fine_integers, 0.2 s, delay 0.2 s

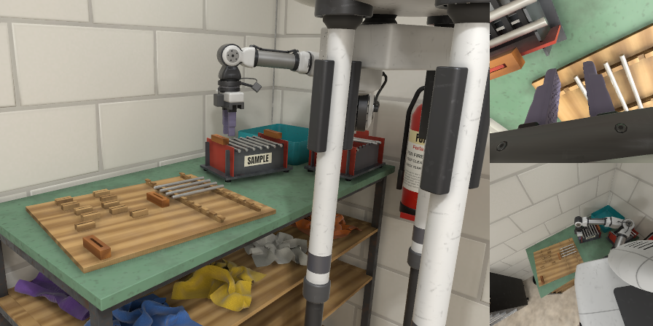R 624 122 170, 0 0 -100, -100 5 0, 26. Base. Camera -523 687 413, 85 -46 -26, -47 -88 2
62409,12198,17020,21662,-22695,16,2592,0,0,0

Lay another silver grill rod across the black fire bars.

62947,21149,10727,23906,-20409,-39,2591,-3,5,2
